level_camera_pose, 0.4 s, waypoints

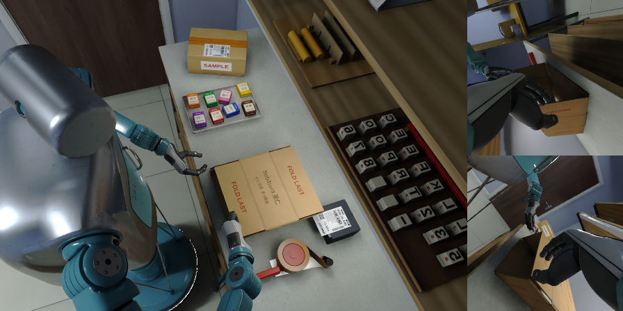R 46 965 286, 19 89 41, -33 -33 88, 31, tips 15 24 124, 21 68 125, 5 72 125. L -78 1050 563, 85 42 33, -32 -11 94, 33, tips 15 -23 125, 21 -71 125, 5 -71 125. Base. Camera 1161, 4 87 49, 100 -4 0
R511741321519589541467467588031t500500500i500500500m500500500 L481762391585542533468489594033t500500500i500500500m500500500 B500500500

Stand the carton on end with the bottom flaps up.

R501751319560569539464479591033t500498500i500503500m500499500 L481762391584542533468489594033
